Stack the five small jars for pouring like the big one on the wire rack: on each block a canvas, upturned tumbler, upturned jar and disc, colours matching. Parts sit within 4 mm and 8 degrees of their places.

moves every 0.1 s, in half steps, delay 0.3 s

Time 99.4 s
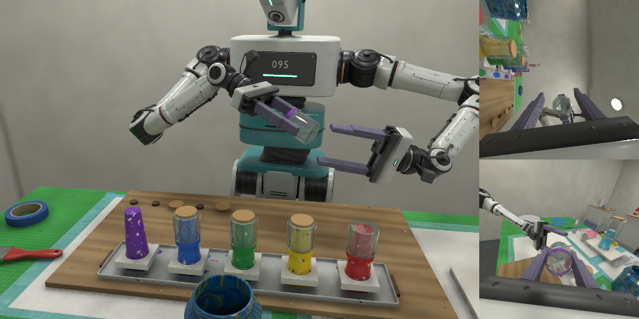C522 R538559449573535442438500422056e430577510 L546564438403478489524405481075e661548492

R500500500
hold
L497500500
L487496511
L478490521
L467484528
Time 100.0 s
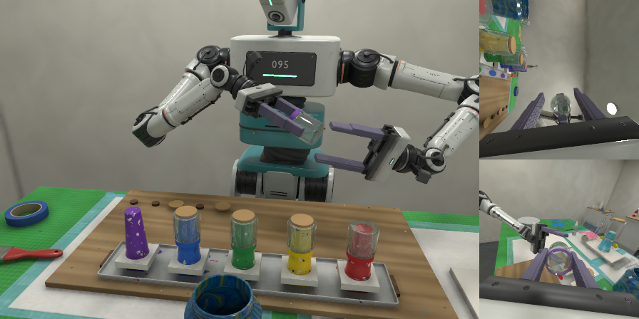C522 R540559448574534441438500422056e432579510 L546563438404476486526406478075e661548493

L463484530
L468486527
L479490519500500500476
L490494510
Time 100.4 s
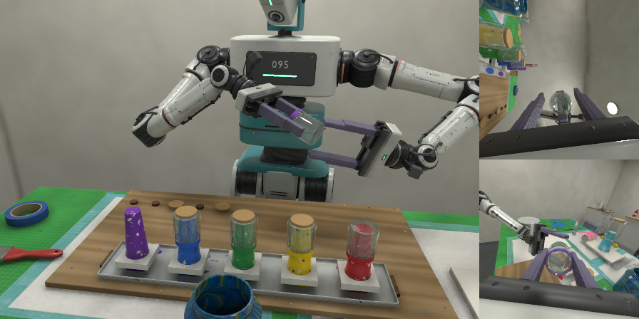C522 R540559448574534442438500422056e432579510 L541561442404476486526406478075e661548493

hold
hold
hold
hold
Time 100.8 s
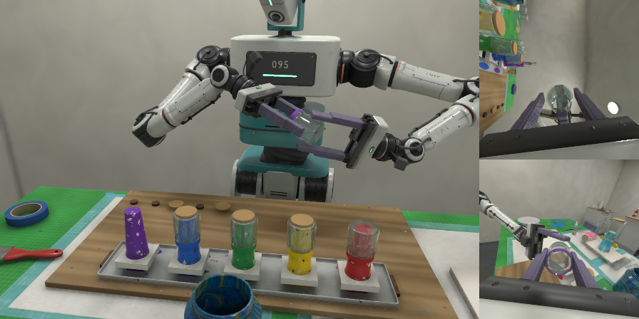C522 R540559448574534442438500422056e432579509 L536559446404476486526406478075e661549493

R500498500500500500518
L500500500500500500492
hold
hold
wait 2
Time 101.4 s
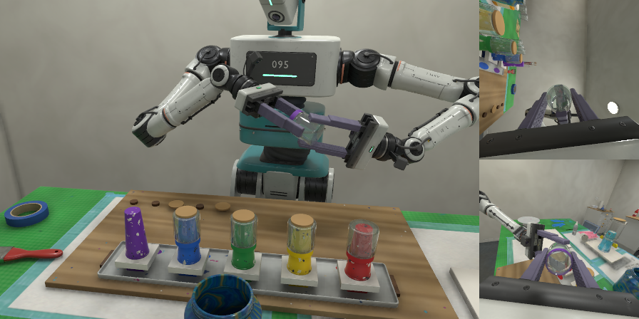C522 R540559448573534442438500422056e432578509 L536559446404476486527406478057e661549493

R499502502
R493498507
R482494514
R462486529
R440486543502500504500 L501500498
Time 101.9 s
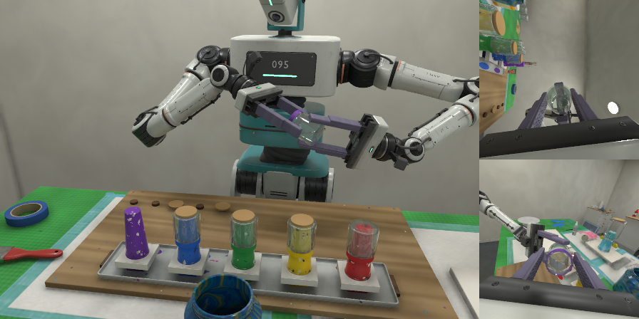C522 R539559448574534442438500422074e432578509 L536559446404476486526406478057e661549493

R420504553508498513500 L509504491
R415524552513496519500 L518508486
R447522533511498515500e452460539 L514506488
R482508512e482480512 Le501510506
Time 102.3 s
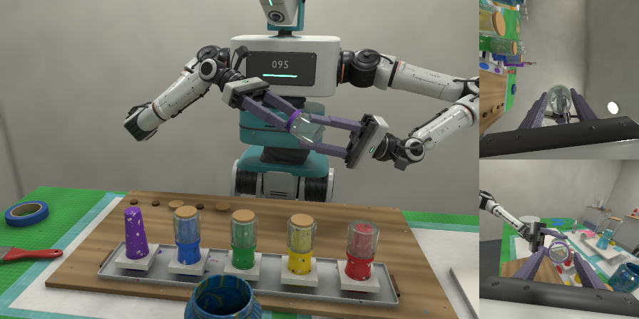C522 R529557455573537442438500422074e425576515 L537559446404476486526406478057e661549493

hold
Le500520510
Le501524513
Le501524513
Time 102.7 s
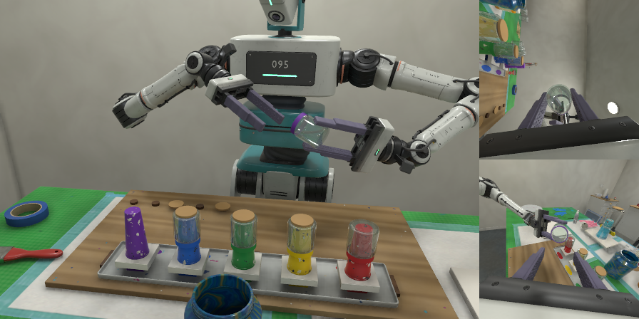C522 R520560461570546445439499421074e414569524 L539560444404476486526406478057e661549494

L500500500499500502500e501524513
Le499524512
Le499522512
Le498524513
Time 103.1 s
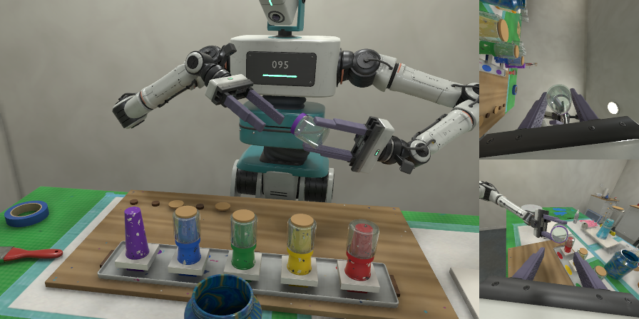C522 R520560461570546445439499421074e414569524 L539560444404476486526406478057e661554496

L500498500e498528516
Le495530516
Le495530516
R495506504500498503489 L498502496498500499500e491534513
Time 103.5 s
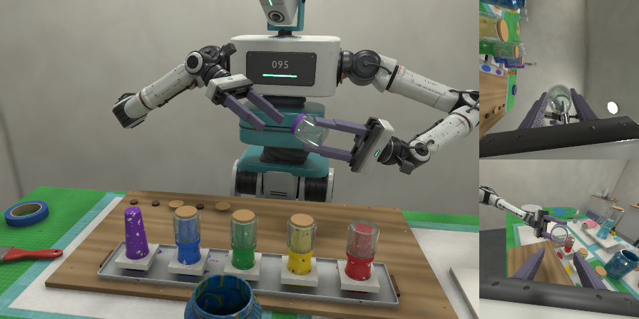C522 R520560461570546445439499421074e414569524 L539560444404476487527406479057e661559498

R463532517508498513500 L488514479492502494500e479540492
R427558533517496525500 L470524459485504489500e465536463
R412574540522496531500 L433524464473506483500e450526432
R413580538523494534500 L400520477462508475500e441512415
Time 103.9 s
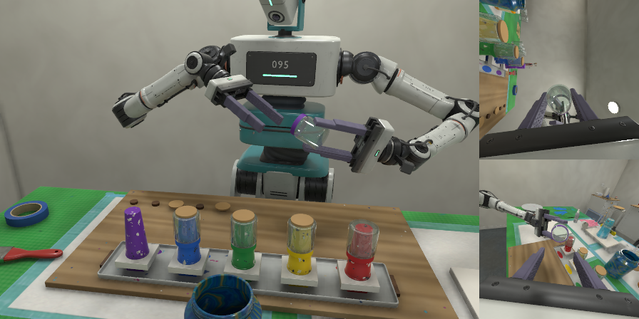C522 R519561462569548446439499420074e414568524 L539561443404477487526405480057e660566502

R414580537524494535500 L390516485457510471500
R414580537524494535500 L393516487456510468500
R416580538523494536500 L397518485455510467500
R414580537523496536500 L400518484452510468500
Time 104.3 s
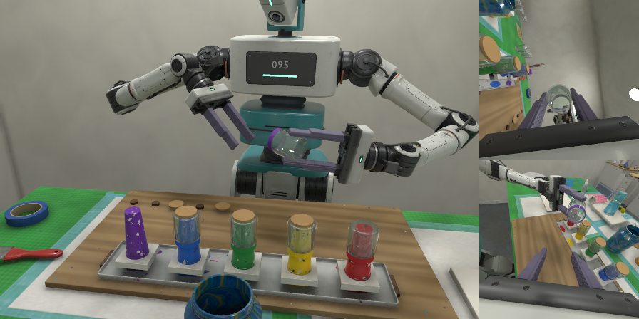C522 R500577470557570457443497418063e406561537 L522566436401489497511401501057e649572489

R414580537523496536500 L403518484452512468500
R411578537524494535500 L405518485452512468500
R411576537523496534500 L406516484452510468500
R414576537521496532500 L407516482452510468500
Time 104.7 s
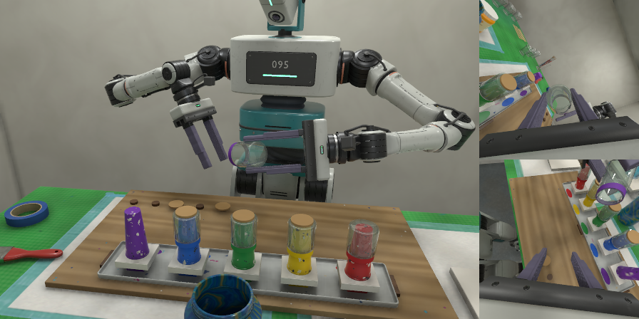C522 R481595478537589473446497416063e403557543 L500569433401513505490407535057e634566469

R418572535519496531500 L410516482453510469500
R428568532517496527500 L410516482453510469500
R446560523513496519500 L408516480453512469500
R465550514509498514500 L406514479455512470500
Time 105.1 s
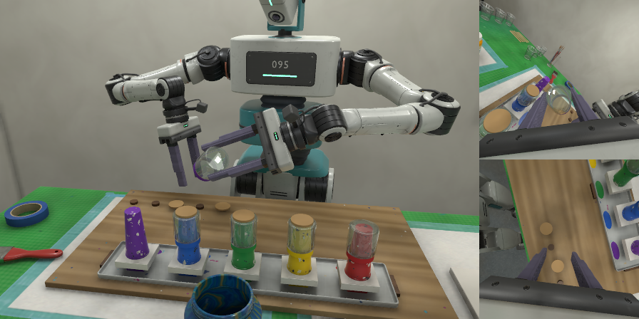C522 R462612486515598490450499413063e402556547 L479573429408538505474430567057e614552455

R483534507506500509500 L406514479457510471500
R493520503501500506500 L408514478457508474500
L409516479460508476500
R502502501500500500500 L418520480466508478500
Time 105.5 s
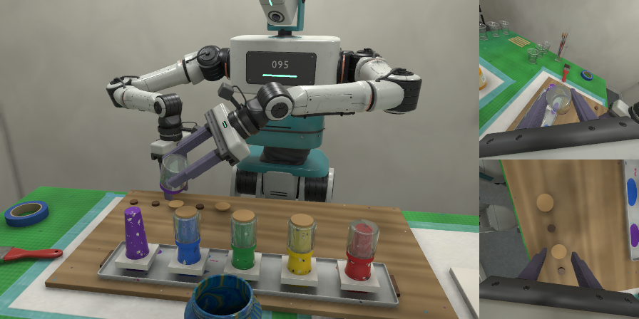C522 R452624491502600500452500412063e402558548 L459576425419559496469463587057e588538451

L443524486476506485500
R501498498 L469526492484504491500
R501498498 L488522496491502496500
L496514499
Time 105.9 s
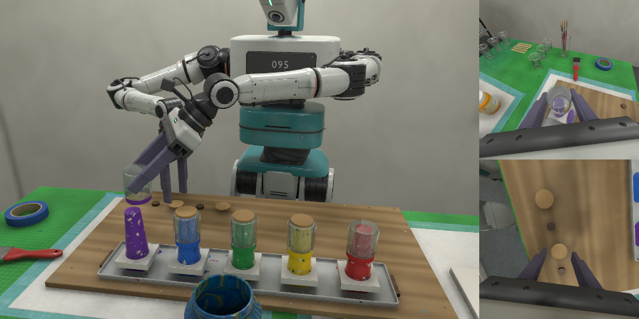C522 R451626491500600500452500412063e403559548 L441580420430569484471493595057e560532458

L497506500498500499500
hold
L500500500
hold
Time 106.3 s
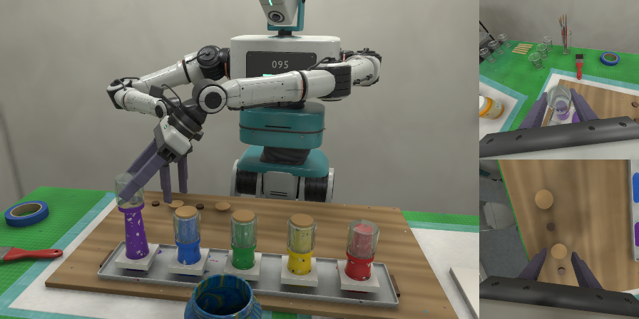C522 R452626491500600500452500412063e403559548 L438584419432571480472500596057e553533462

L500502500
R500506500 L502514501
R500512500 L502532501
R502516501 L501546498
R502518501 L501554498
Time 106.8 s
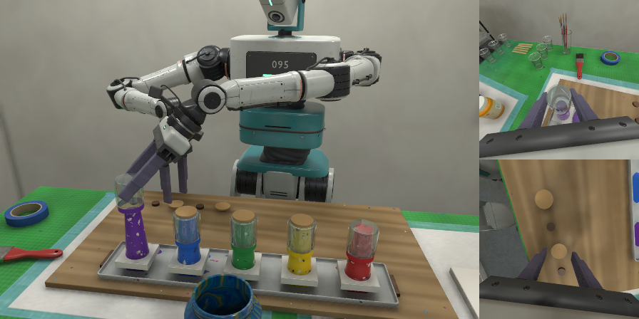C522 R452626491500600500452500412063e403559548 L438584419432571480472500596057e553534462

R500520500 L502556501
R500518500 L502554501
R500514500 L500540500
R500510500500500500479 L500526500500500500515
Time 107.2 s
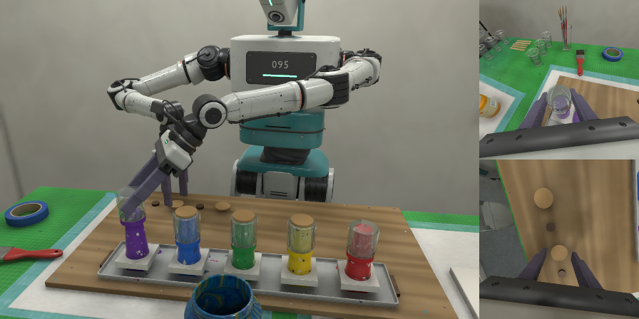C522 R452629491500600500452500412063e403560548 L438593419432571480472500596057e553539462

L500512500
hold
hold
L500502500
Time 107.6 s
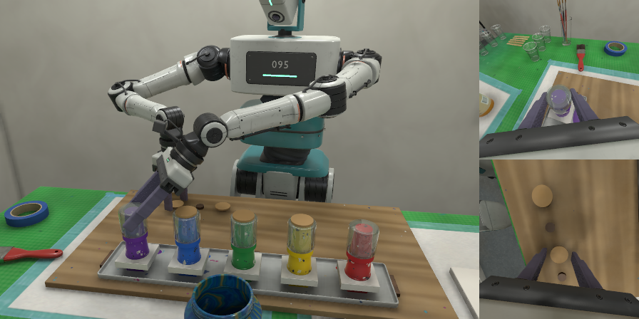C522 R452632491500600500452500412063e403561548 L438603419432571480472500596057e552544463

hold
R500500500500500500496
R500492500
R498482499
R491460496500498500500
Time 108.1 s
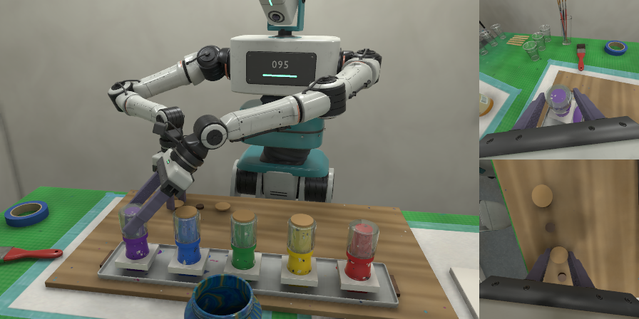C522 R452632491500600500452500412045e403561548 L438603419432571480472500596072e552544463

R483442490500496500500 L500496500
R468432482500492500500 L500480500
R454430474500490500500 L502460501
R445432470500490500500 L511432515502502494500
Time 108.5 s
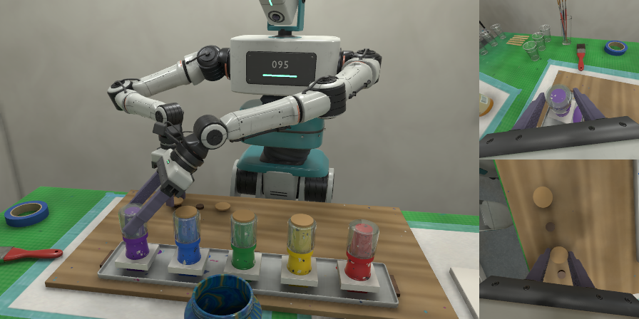C522 R451628490500600500453500412045e403560548 L438603419432571480472500596072e552544463

R443436466502488501500 L523422536502504487490
R439440465502486501500 L545458564502506480500
R435442463500486500500 L563508590504510474500e539444484
R435444463499488502500 L572542602505510469500
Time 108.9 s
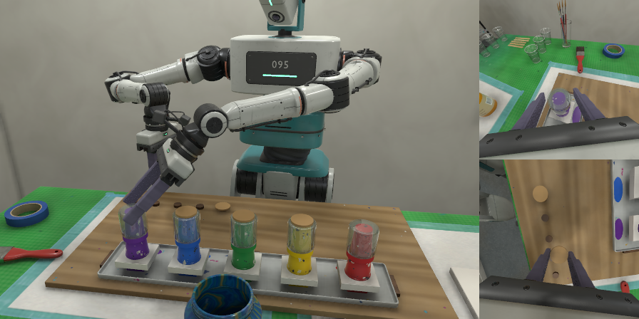C522 R442613485501600500459500409045e401554548 L439595421433572481472500596072e554538462

R438444463499488502500 L574556606507512466500
R441446465499488502500e502480474 L574562606507512463500
R446452469500490503500e500472476 L574562606507512463500
R456462476500494503500e500478483 L576560607508512461500
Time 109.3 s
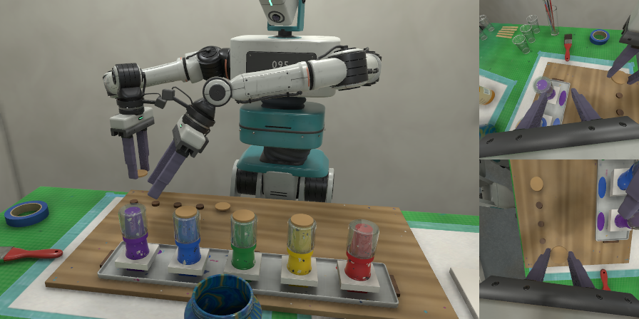C522 R428600478501600500468500405045e401550545 L451593438446583485478503597062e561526458

R467472481499496502500e501482486 L576560607508512461500
R479482488e499484494 L574560606507512463500
R489490495500498500500e498484499 L573558604506512467500
R494496498e499492502 L564558589506510472500
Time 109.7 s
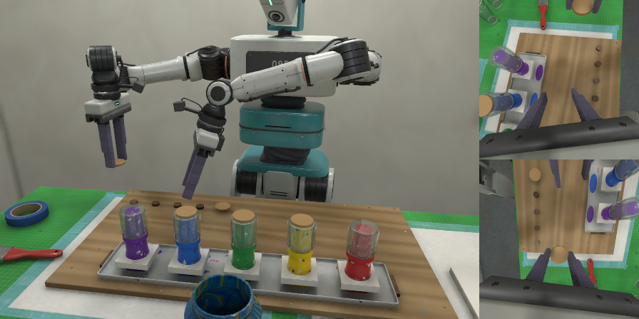C522 R417589471500600500475500403045e401546540 L467605460469595493487503599062e561522459

L552556572505506476500
L532546545503504485500
L513530519501502491500
L504514505
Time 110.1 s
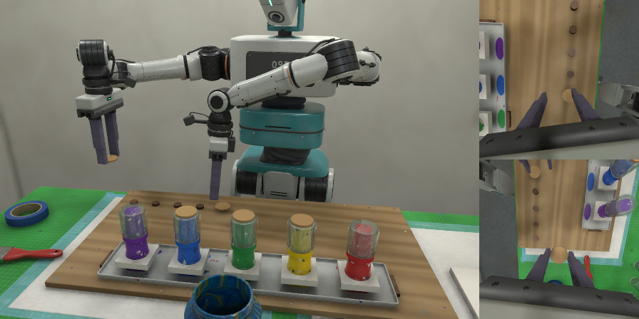C522 R414586469500600500477500403045e401543539 L483618482492600498496501600062e555523462

L500504500
hold
hold
L500508500
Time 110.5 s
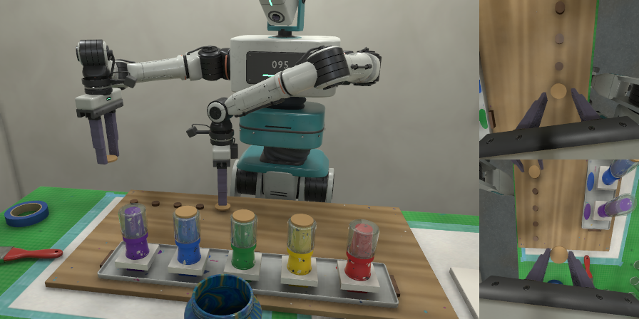C522 R414586469500600500477500403045e401543539 L487625488500600500497500600062e551527464

L500518497
L500524497
L500524500
L499520502
L498516499500500500479e501516498
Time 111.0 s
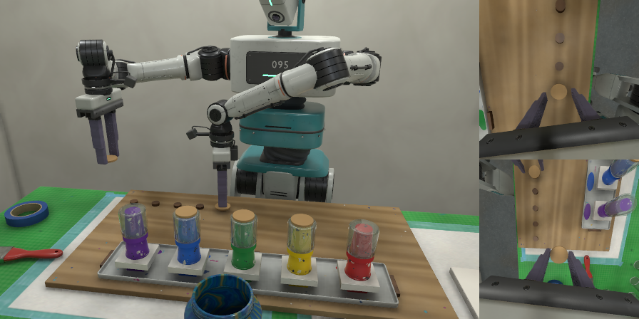C522 R414586469500600500477500403045e401543539 L487627488500600500497500600062e551528464

Le505514496
hold
L500500500
hold
